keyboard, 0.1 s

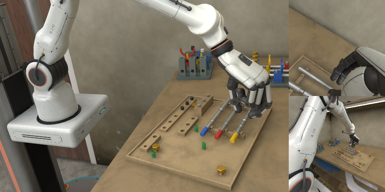R 248 473 829, -8 99 5, 84 10 -54, 21, tips 21 45 177, 33 87 178, 9 88 178, -14 57 94, -31 56 85. Base. Camera 541, -6 42 90, 99 13 0

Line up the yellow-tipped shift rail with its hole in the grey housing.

> a1 f3 s1
